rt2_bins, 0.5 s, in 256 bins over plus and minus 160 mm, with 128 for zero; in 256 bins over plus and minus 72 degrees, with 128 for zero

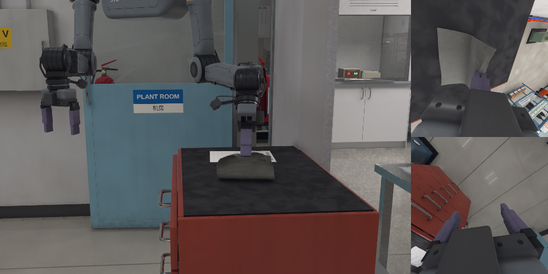R 463 -18 1039, 0 0 -100, 0 -100 0, 94. L 392 548 1003, 46 15 -88, 83 27 48, 2. Camera 1430 902 1271, -89 -41 -20, -41 91 -1

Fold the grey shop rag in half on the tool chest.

0 128 128 128 128 128 128 0 103 120 129 133 115 128 255
